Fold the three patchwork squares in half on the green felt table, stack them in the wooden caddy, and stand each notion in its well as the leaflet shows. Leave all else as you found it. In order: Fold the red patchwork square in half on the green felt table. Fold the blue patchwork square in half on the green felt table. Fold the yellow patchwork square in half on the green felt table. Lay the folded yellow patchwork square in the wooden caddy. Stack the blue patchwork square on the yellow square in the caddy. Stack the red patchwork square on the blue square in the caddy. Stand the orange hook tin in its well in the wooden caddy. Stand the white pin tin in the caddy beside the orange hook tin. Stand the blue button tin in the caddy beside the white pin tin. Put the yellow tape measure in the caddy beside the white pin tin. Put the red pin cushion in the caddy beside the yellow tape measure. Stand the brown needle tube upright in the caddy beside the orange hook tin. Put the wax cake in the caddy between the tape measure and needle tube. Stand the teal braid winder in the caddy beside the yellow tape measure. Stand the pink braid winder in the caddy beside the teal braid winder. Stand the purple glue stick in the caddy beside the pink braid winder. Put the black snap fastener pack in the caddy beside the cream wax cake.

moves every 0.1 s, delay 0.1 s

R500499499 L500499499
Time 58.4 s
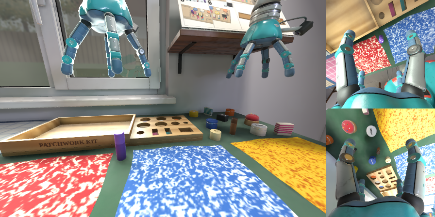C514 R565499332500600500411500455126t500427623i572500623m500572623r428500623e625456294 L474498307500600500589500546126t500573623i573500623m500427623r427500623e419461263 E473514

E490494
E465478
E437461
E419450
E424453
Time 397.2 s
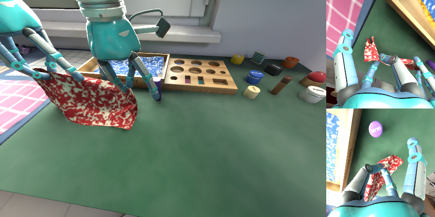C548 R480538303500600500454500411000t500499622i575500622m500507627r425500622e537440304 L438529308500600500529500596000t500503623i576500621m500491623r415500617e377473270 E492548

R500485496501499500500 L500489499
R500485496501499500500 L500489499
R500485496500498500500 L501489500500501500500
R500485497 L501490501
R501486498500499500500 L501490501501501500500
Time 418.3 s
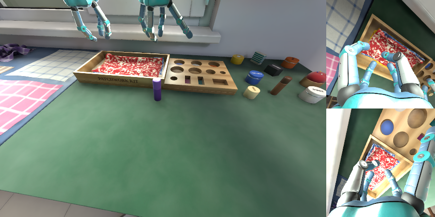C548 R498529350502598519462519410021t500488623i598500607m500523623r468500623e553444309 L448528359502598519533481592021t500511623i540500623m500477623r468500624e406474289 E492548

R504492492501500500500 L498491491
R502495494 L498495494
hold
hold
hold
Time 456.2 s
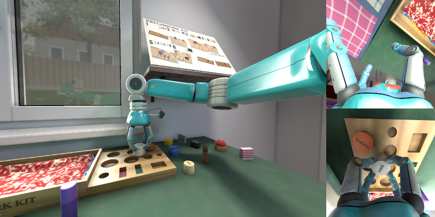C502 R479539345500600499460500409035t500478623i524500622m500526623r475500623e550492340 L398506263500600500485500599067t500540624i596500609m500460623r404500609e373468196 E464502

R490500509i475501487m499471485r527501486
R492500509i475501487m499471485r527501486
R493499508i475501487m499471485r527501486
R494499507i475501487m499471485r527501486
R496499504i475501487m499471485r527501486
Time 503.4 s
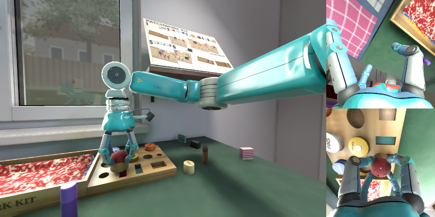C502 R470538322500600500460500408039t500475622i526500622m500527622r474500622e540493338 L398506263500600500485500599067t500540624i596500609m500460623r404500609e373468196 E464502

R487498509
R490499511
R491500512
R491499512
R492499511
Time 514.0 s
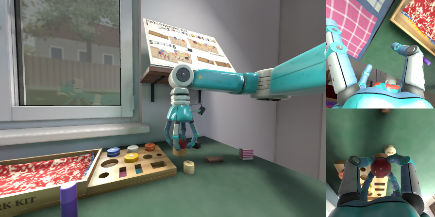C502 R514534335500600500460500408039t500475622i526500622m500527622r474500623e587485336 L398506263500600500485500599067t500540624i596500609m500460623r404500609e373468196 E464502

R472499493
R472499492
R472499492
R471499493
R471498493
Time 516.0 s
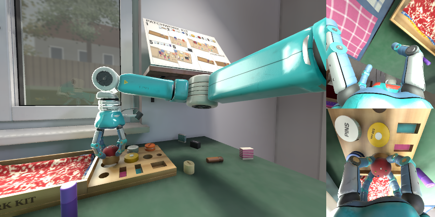C502 R461538330500600500460500408039t500475622i526500622m500527622r474500623e532491335 L398506263500600500485500599067t500540624i596500609m500460623r404500609e373468196 E464502

hold
hold
R499500500
hold
R499501500
R499501500
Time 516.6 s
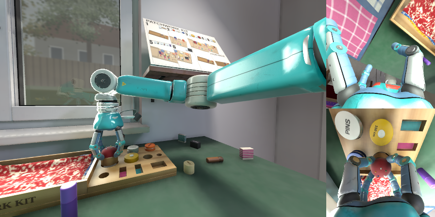C502 R460539331500600500460500408039t500475622i526500622m500527622r474500623e531492335 L398506263500600500485500599067t500540624i596500609m500460623r404500609e373468196 E464502

hold
hold
R500498499
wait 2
R502498499
R503498498
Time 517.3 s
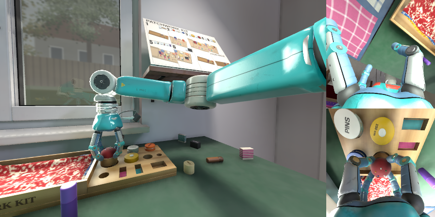C502 R459540331500600500460500408039t500475622i526500622m500527622r474500623e531492334 L398506263500600500485500599067t500540624i596500609m500460623r404500609e373468196 E464502

hold
hold
R501500500
R501501500
R500501499
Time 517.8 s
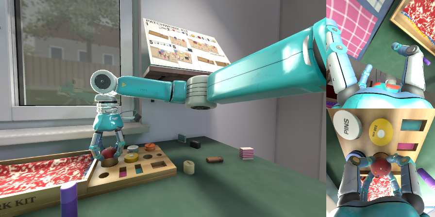C502 R460540331500600500460500408039t500475622i526500622m500527622r474500623e531492335 L398506263500600500485500599067t500540624i596500609m500460623r404500609e373468196 E464502

R500501499
R500501499
R501501500
R501501500
R501501500
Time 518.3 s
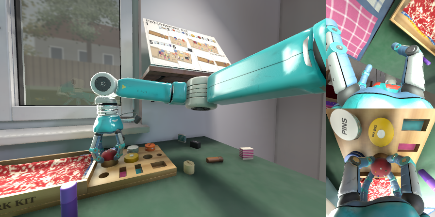C502 R460541331500600500460500408039t500475622i526500622m500527622r474500623e531493334 L398506263500600500485500599067t500540624i596500609m500460623r404500609e373468196 E464502

R500501499
R500501499
hold
R501500500
R501501499
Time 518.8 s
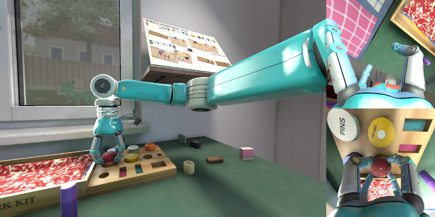C502 R460543331500600500460500408039t500475622i526500622m500527622r474500623e531494334 L398506263500600500485500599067t500540624i596500609m500460623r404500609e373468196 E464502

R500502499
R500501499i470501484m501470484r530501483
R500502499i470501484m501470484r530501484
R500499500i470501484m501470484r530501484
Ri470501484m501470484r529501484
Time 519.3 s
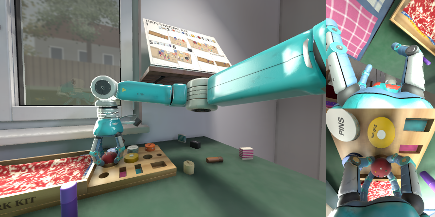C502 R460543331500600500460500408039t500475622i526500622m500527622r474500622e531494334 L398506263500600500485500599067t500540624i596500609m500460623r404500609e373468196 E464502

Ri470501484m501470484r529501484
R501499499i470501484m501470484r529501484
Ri470501484m501470484r529501484
Ri470501484m501470484r529501484
R501498499t500511495i482501493m501482493r518501493
Rt500501500i498500500m500498500r502500500
R501497499t500499500i501500500m500501500r499500500
R501496500t500498500i502500500m500502500r498500500
R501496500t500497500i503500500m500503500r497500500
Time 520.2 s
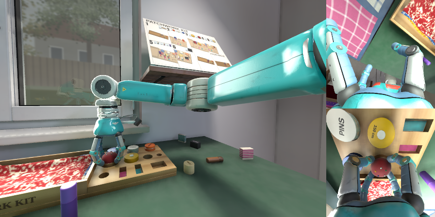C502 R460543331500600500460500408042t500473623i528500623m500529623r472500623e531494334 L398506263500600500485500599067t500540624i596500609m500460623r404500609e373468196 E464502

R500495500t500494500i506500500m500506500r494500500
R500496499t500493500i506500500m500506500r493500500
Rm500504500r495500500
R501498499
hold
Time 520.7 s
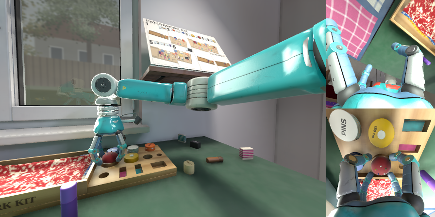C502 R460542331500600500460500408056t500466623i534500623m500535623r465500623e531493335 L398506263500600500485500599067t500540624i596500609m500460623r404500609e373468196 E464502

hold
R500495499
R500491499
R501489499
R501488499
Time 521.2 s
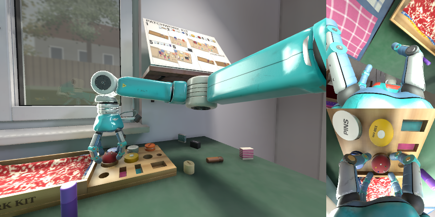C502 R460540331500600500460500408057t500465622i535500623m500535623r465500623e531492335 L398506263500600500485500599067t500540624i596500609m500460623r404500609e373468196 E464502

R503488499
R504489499
R506490499
R506491498
hold
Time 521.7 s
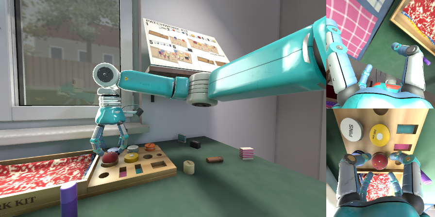C502 R462535331500600500460500409057t500465622i535500623m500535623r465500623e533490335 L398506263500600500485500599067t500540624i596500609m500460623r404500609e373468196 E464502

R501497499
hold
hold
R506499499t500504500i496500500m500496500r505500500
R512499499500501501500
R517498499i496500500m500496500
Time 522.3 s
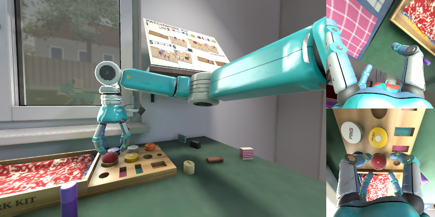C502 R464534331500600500460500409054t500466622i534500623m500534623r466500623e534489336 L398506263500600500485500599067t500540624i596500609m500460623r404500609e373468196 E464502

R518499499499501501500t500503500i496500500m500496500r504500500
R520499500499501502500i495500499m500496499r505500499
R523498500500502502500t500510497i485500495m500485495r515500495
R525498500500502501500t500501500i497500499m500497499r503500499
R526499500499502501500t500509498i487500496m500487496r513500496
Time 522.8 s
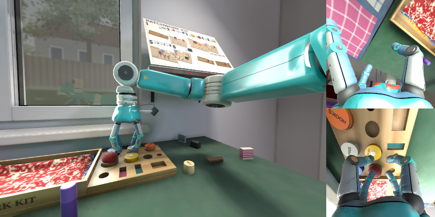C502 R475533331497600499457498410036t500474621i523500621m500524621r477500621e545491339 L398506263500600500485500599067t500540624i596500609m500460623r404500609e373468196 E464502

R527499501t500496502i507500503m500506503r493500503
R529499502500501501500
R530499502500502502500t500495502i509500503
R531499502499502502500
R532499503499502501500
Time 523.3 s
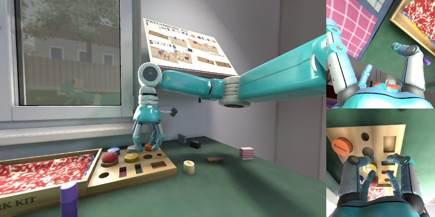C502 R490534332494600499454496411043t500471623i528500623m500528623r473500623e562491341 L398506263500600500485500599067t500540624i596500609m500460623r404500609e373468196 E464502

R532500504499502501500
R533500505499502502500
R534501505
R534501505500502501500
R533501506500502502500
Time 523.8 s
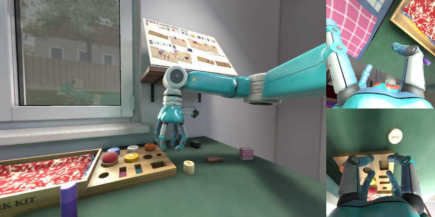C502 R508535334492600498452494413043t500471623i529500623m500528623r472500623e582489338 L398506263500600500485500599067t500540624i596500609m500460623r404500609e373468196 E464502

R533502506499502502500
R533502506499502501500
R532502506499502501500
R530503506500502502500
R529503506500502502500
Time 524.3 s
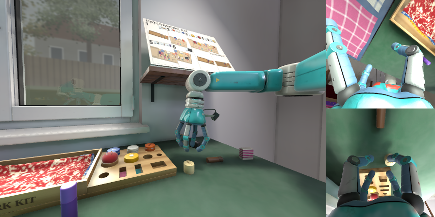C502 R525536338488599497448492415043t500471623i529500623m500528623r472500623e601483330 L398506263500600500485500599067t500540624i596500609m500460623r404500609e373468196 E464502

R529503506
R527504506500501501500
R526505506500502502500
R524506505500502502500
R522505505500502501500
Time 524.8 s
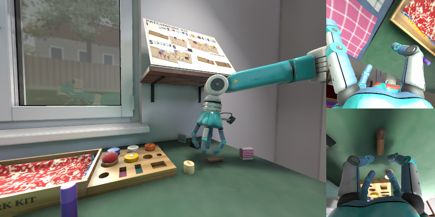C502 R540539341485599498446490416043t500471623i529500623m500528623r472500623e614473320 L398506263500600500485500599067t500540624i596500609m500460623r404500609e373468196 E464502

R520505505499501501500
R519505504499501501500
R516504503500502501500
R513502502
R507501501
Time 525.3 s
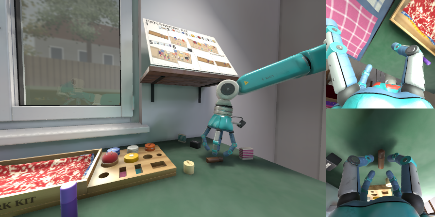C502 R549542344483599497444488418043t500471623i529500623m500528623r472500623e618465313 L398506263500600500485500599067t500540624i596500609m500460623r404500609e373468196 E464502

R503500501
hold
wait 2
R500500499500500501500
R499502498
R500504498
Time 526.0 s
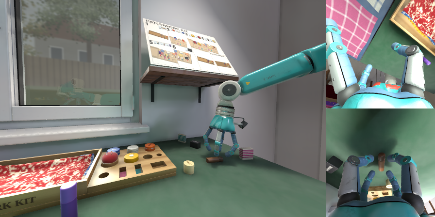C502 R551543344483598497444488418043t500471623i529500623m500528623r472500623e618464312 L398506263500600500485500599067t500540624i596500609m500460623r404500609e373468196 E464502

R500504498
R500504499
R500505499
R500505499
R500504499
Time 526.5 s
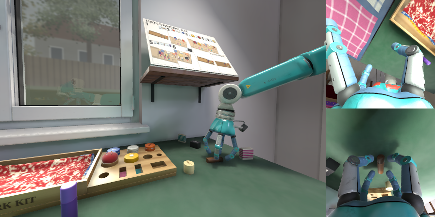C502 R550546344483598497444488418043t500471623i529500623m500528623r472500623e618466313 L398506263500600500485500599067t500540624i596500609m500460623r404500609e373468196 E464502

R500504499
R500503500
R501502500
R501501500
R500501499
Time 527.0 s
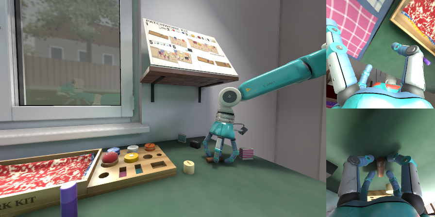C502 R550548344482598497444487418043t500471623i529500623m500528623r472500623e618467314 L398506263500600500485500599067t500540624i596500609m500460623r404500609e373468196 E464502

R500501499
R501501500
hold
R501501500
R500499500t500499500
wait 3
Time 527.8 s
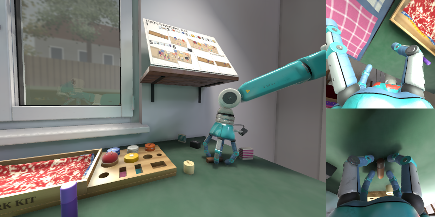C502 R550549344483598497444488418044t500471623i529500623m500528623r472500623e618468314 L398506263500600500485500599067t500540624i596500609m500460623r404500609e373468196 E464502

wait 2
R501499499t500505500i496500500m500495500r505500500
hold
Rt500505500i496500500m500495500r505500500
Rt500505500i495500500m500495500r506500500
Rt500505500m500495500r505500500
Rt500505500i495500500m500495500r506500500
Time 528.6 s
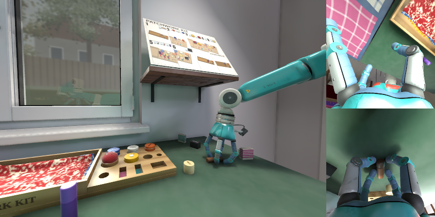C502 R550549344482598497444488418031t500478623i524500623m500522623r478500623e618467314 L398506263500600500485500599067t500540624i596500609m500460623r404500609e373468196 E464502

Rt500505500i495500500m500495500r506500500
Rt500505500i495500500m500499500r503500500
Rt500502499i497500499m500496498r505500498
Rt500507496i490500495m500488494r512500494
Rt500511494i483500491m500481491r519500490
Rt500513493i481500490m500480490r520500489
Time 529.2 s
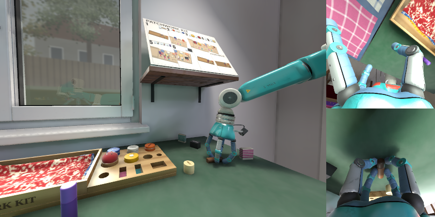C502 R550549344482598497444488418023t500482623i520500623m500519623r482500623e618467314 L398506263500600500485500599067t500540624i596500609m500460623r404500609e373468196 E464502

hold
hold
R500496500
R500494500
R500493499
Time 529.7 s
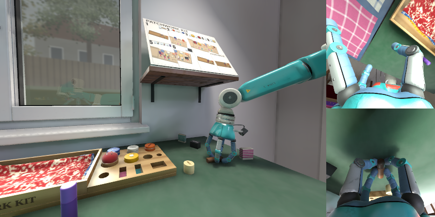C502 R550549344482598497444487418021t500484622i518500622m500518623r483500623e618467314 L398506263500600500485500599067t500540624i596500609m500460623r404500609e373468196 E464502

R500492499
R500492499500498501500
R501492500500495502500
R501491500500491503500
R501491500501488505500
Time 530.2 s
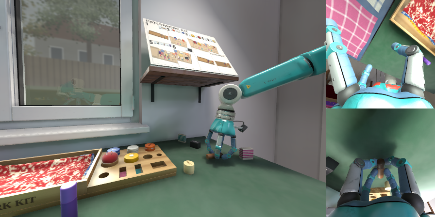C502 R550545344481598496447487416021t500484622i518500622m500518623r483500623e618465313 L398506263500600500485500599067t500540624i596500609m500460623r404500609e373468196 E464502

R501492500501487506500
R501492499501487505500
R500492499502486505500
R500492500502486506500
R500492500502486506500
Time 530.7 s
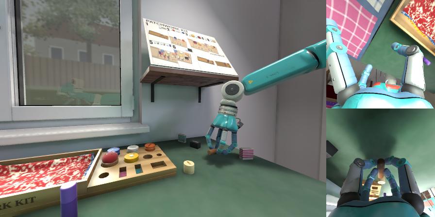C502 R550541344473596493470485406021t500484622i518500622m500518623r483500623e619460310 L398506263500600500485500599067t500540624i596500609m500460623r404500609e373468196 E464502

R500492499502486506500
R498492499503486507500
R496492499504486507500
R494492499504485507500
R493492499504485507500
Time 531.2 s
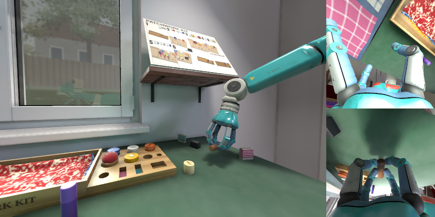C502 R549538343464593489498488401021t500484622i518500622m500518623r483500623e619457308 L398506263500600500485500599067t500540624i596500609m500460623r404500609e373468196 E464502

R492492499504485507500
R491492499504485508500
R490493499505486508500
R489494498505486508500
R489494498505485508500
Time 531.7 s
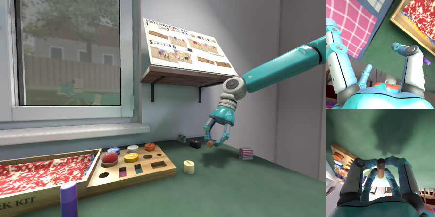C502 R544534343455588485526497404021t500484622i518500622m500518623r483500623e619458308 L398506263500600500485500599067t500540624i596500609m500460623r404500609e373468196 E464502

R489494499506485508500
R489495499507486509500
R490496499507486509500
R491498500507486509500
R490498500507486509500
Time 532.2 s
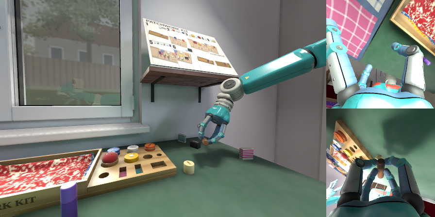C502 R538532342446582481551514415021t500484622i518500622m500518623r483500623e619461310 L398506263500600500485500599067t500540624i596500609m500460623r404500609e373468196 E464502

R490498500507487509500
R490498500508487509500
R490498500509487510500
R490498500509487510500
R490498501509487510500t500511494i483501491m500481490r519501490
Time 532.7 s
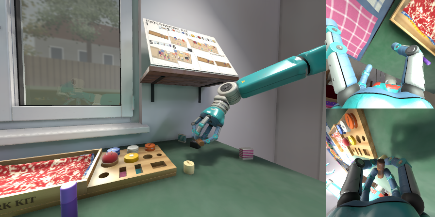C502 R532531343437575478566536434021t500484622i518500622m500518623r483500623e618465313 L398506263500600500485500599067t500540624i596500609m500460623r404500609e373468196 E464502

R489499501509487510500i483501491r519501490
R489499501509488510500i483501491r519501490
R489498500509488510500i483501491r519501490
R489498501510489510500i483501491r519501490
R489499501510489510500i483501491r519501490
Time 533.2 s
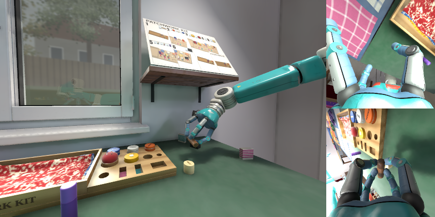C502 R525531343430566474570558459021t500484622i518500622m500518623r483500623e617471316 L398506263500600500485500599067t500540624i596500609m500460623r404500609e373468196 E464502

R490499501510489510500i483501492r519501490
R490499501511490511500i483501492r519501490
R489499501511490511500i483501491r519501490
R489499501511490510500i483502491r519502490e495512506
R490499501511491510500i483502491r519502490
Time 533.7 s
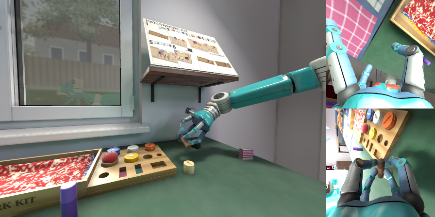C502 R519531344423557471562577486021t500484622i518500622m500518623r483500623e616479319 L398506263500600500485500599067t500540624i596500609m500460623r404500609e373468196 E464502

R490499500511492511500i483502491r519502490
R491499500511492511500i483502491r519502490
R491500500511492511500i483502491r519502490
R490500501511492510500t500511495i483502491r519502490
R491500501511493510500i483502491r519502490
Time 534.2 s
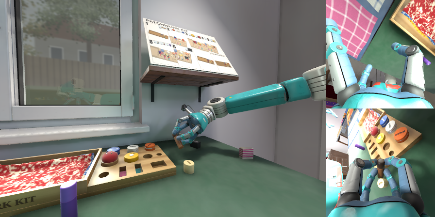C502 R514530345417547469545588512021t500484622i518500622m500518623r483500623e614486321 L398505263500600500485500599067t500540624i596500609m500460623r404500609e373468196 E464502

R491500501511493511500i483502492r519502490
R491501501511493511500i483502492r519502490
R491501501511494510500i483502491r519502490
R491501501512495510500i483502491r519502490
R492502500512495510500i483502491r519502490
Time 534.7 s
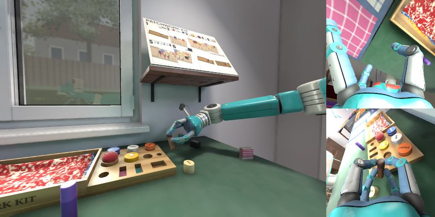C502 R508531346413536466524590536021t500483622i518500622m500518623r483500623e611496322 L398505263500600500485500599067t500540624i596500609m500460623r404500609e373468196 E464502

R493502500511495510500i483502491r519502490
R493502500511495510500i483502491r519502490
R492501500511496510500i483502491r519502490
R493501500510496509500i483502491r519502490
R494501500510496509500i483502491r519502490
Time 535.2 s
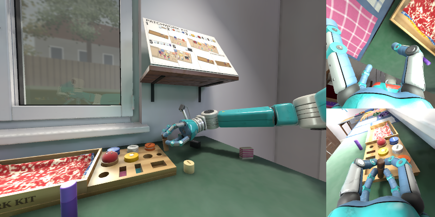C502 R504532346410527465503583556021t500483622i518500622m500518623r483500623e608507322 L398505263500600500485500599067t500540624i596500609m500460623r404500609e373468196 E464502

R494502499510497509500i483502491r519502490
R494501499510498509500i483502491r519502490
R494501499508498507500i483502491r519502490
R495501499505499504500i483502491r519502490
R496501499502499502500i483502491r519502490
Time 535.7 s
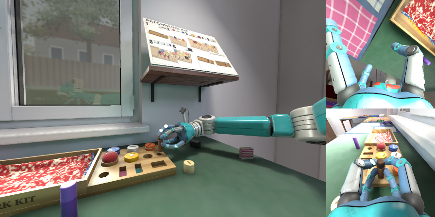C502 R500533346408519464487571570021t500483622i518500622m500518623r483500623e605515321 L398505263500600500485500599067t500540624i596500609m500460623r404500609e373468196 E464502

R496500499i483502491r519502490
R497500499t500511494i483502491r519502490
Ri483502491r519502490
Ri483502491r519502490
Ri483502492r519502490
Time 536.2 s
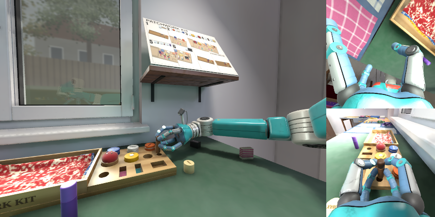C502 R499534346408518464486569571021t500484622i518500622m500518623r483500623e603517321 L398505263500600500485500599067t500540624i596500609m500460623r404500609e373468196 E464502

Ri483502492r519502490
Ri483502492r519502490
Ri483502491r519502490
R502499499i483502491r519502490
R503500499i483502491r519502490
R503500499i483502491r519502490
R503500499i483503492r519503490
R502500499i483503492r519503490
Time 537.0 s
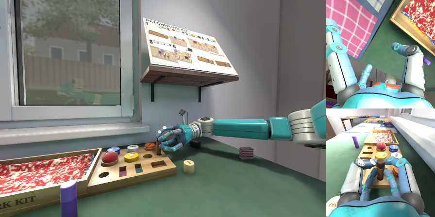C502 R499535346408518464486569571021t500484622i518500622m500518623r483500623e604517321 L398505263500600500485500599067t500540624i596500609m500460623r404500609e373468196 E464502

Ri483503492r519503490
Ri483503491r519503490
Ri483503491r519503490
Ri483503491r519503490
Ri483503491r519503490
Ri483503491r519503490
R500500499i483503491r519503490
Ri483503492r519503490
R500501500i483503492r519503490
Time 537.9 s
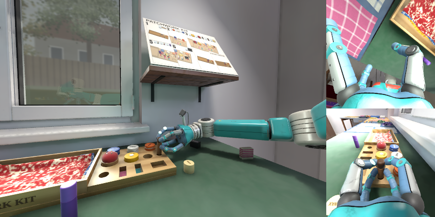C502 R500535346408518464486569571021t500484622i518500622m500518623r483500623e604517320 L398505263500600500485500599067t500540624i596500609m500460623r404500609e373468196 E464502

R501501500i483503491r519503490
R501501499i483503491r519503490
R500501499i483503491r519503490
R500501499i483503491r519503490
Ri483503492r519503490
